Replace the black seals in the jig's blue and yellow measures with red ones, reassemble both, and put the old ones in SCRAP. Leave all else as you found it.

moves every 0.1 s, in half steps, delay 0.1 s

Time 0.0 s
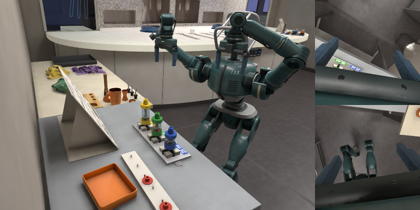C524 R515573550500600499427501568110e513552617 L587567502500600500574500432110e652548491

hold
R500496500 L500496500
R500486500e500486500 L500486500e500486500
R500472500e498472501 L500472500e502472499
R500460500e498460501 L500460500e502460499
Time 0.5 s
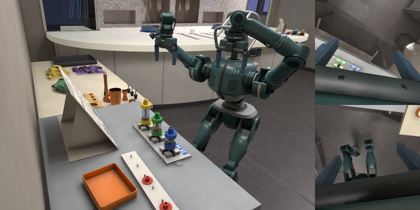C524 R515570550500600499427501568110e513551617 L587565502500600500573500432110e652546491

R500452500e502454499 L500452500e498456501
R500446500e505452496 L500446500e498452504
R500450500e503456498 L500450500e498454504
R500458500e500458500 L500456500e500458500
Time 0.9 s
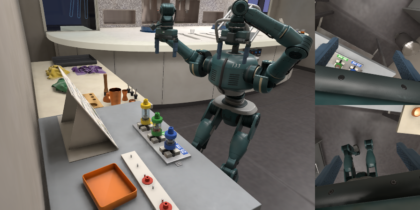C524 R515560550500600499427501568110e514542616 L587554502499600500573500432110e652537492

R500460500e498458501 L500460500e499460498
R500460500e500458500 L500460500e502458499
R500458500e500458500 L500460500e502458499
R500458500e500458500 L500458500e500458500
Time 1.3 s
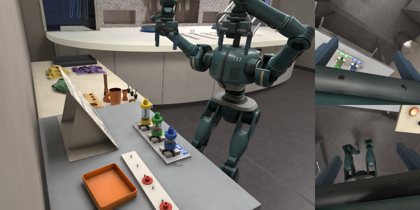C524 R515551550500600499427501568110e514532616 L587545502500600500573500432110e652528492

R500458500e500458500 L500458500e500458500
R500460500e500458500 L500458500e500458500
R500460500e500458500 L500460500e500458500
R500460500e498460501 L500462500e502458499
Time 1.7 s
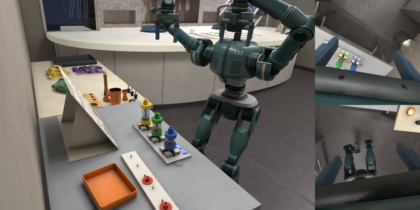C524 R515542550500600499427501568110e514523616 L587536502500600500573500432110e652519492

R500468500e495462504 L500470500e504462495
R500482500e495474504 L500482500e504476495
hold
hold
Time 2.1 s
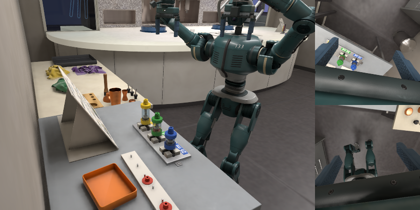C524 R515536550500600499427501568110e513516617 L587531502499600500574500432110e652511491

R500500500
hold
hold
B502501499
B507503497
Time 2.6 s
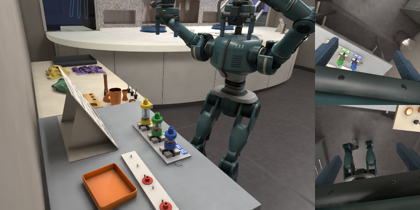C524 R515536550500600499427501568110e513516617 L587531502500600500574500432110e652511491

B515507493
B524512488
B532517483
B540520480
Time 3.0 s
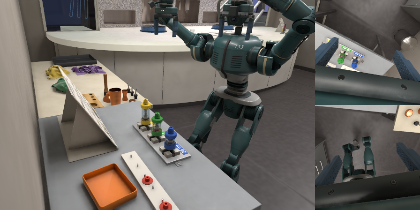C524 R512536547500600499428501570110e512516613 L583530497499600500572500431110e648511484

B547522477
B552525475
B556527472
B560529470
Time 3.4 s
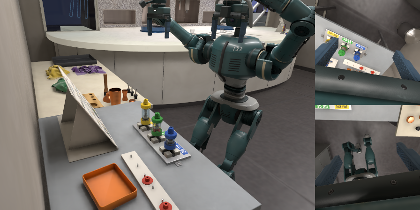C524 R503536534500600499433501574110e507516600 L570531479500600500567500426110e634511463

B562530469
B564530469
B564530468
B562529469
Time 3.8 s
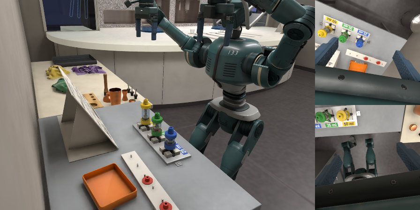C524 R488536517500600499440501580110e498516583 L551531457499600500560500420110e613511435

B559528471
B555527473
B550525475
B545522477
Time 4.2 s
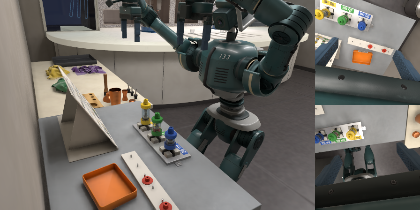C524 R473536503500600499447501585110e489516567 L529531437500600500553500415110e590511409

B538518480
B530515485
B523511489
B514507493
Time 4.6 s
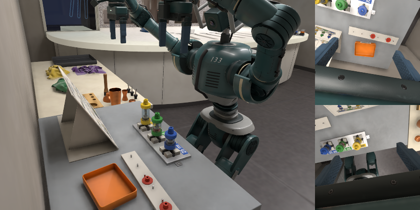C524 R462537494500600499452501588110e482516558 L514531425500600500548500412110e573511394

hold
hold
hold
hold
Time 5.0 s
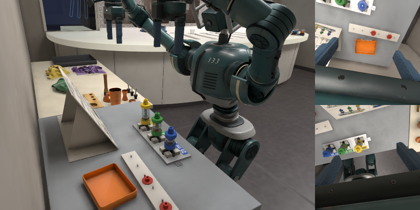C524 R460536492500600499453501589110e480516556 L511531423500600500547500412110e569511391

hold
hold
hold
R510520497500538500460e522476513 L502516503500506500460e508498497
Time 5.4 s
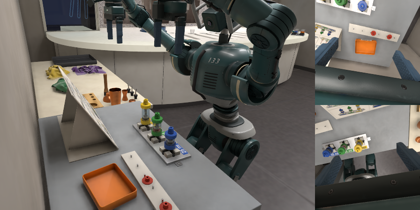C524 R460536492500600499453501589110e480516556 L512531423500600500547500412110e569511391

R521540494501578502460e532466523 L505534506500512500460e516496495
R529548496501598502460e525476524 L507548510500516500460e522496493
R529550496500602500460e516488518 L507558512500520500460e519504488
R528552494500604500500e514490515 L507568512500522500500e510516483
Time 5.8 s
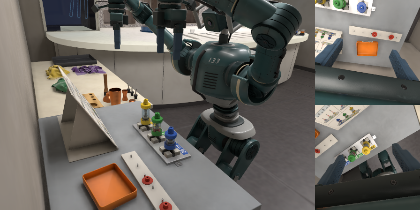C524 R464543491500600500497500600090e484511559 L512537424500600500540500408090e572511390

R527550492498604501500 L507570512502522499500e503524478
R530550493498602501500 L507570512502522499500e499526478
R528550494498602501500 L508570514500524500500e497526480
R528552494500604500500e510492503 L508570514500524500500e498526481
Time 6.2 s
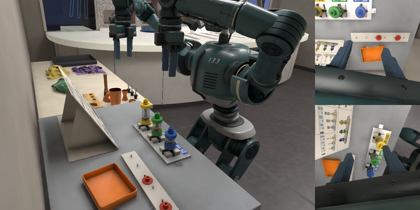C524 R470554490500600500567500574059e488509562 L514552427500600500525500403059e573515386

R530550493500604500500e497504502 L508568514500522500500e495526484
R528552494500602500500 L507568512500522500500e494526485
R528552494498602501500e499500498 L507568512501522502500e488534481
R530550493498604501500e493506498 L508570514501524502500
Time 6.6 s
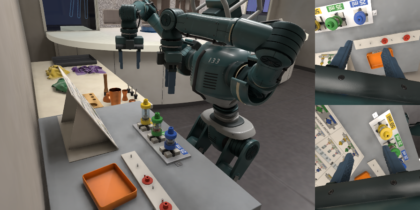C524 R476565489500600500600500508059e489508562 L515567429500600500508500400059e572521382

R530550493498604501500e494504495 L508570514500524500500
R528552494500602500500e496502491 L508570514500522500500
R528550494500602500500e493504488 L508568514500522500500
R528550494498602501500e496500485 L508568511500522500500
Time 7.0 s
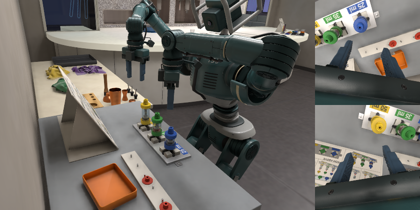C524 R482576487500600500578500437059e488508560 L517582432500600500491500400059e570527379

R528552494498604501500e496498481 L507570512502524499500
R528552494500604500500e498496477 L508566514502522499500
R530550493500602500500e494502475 L507560512500520500500
R528548494498596501500e500498473 L506548508501516502500
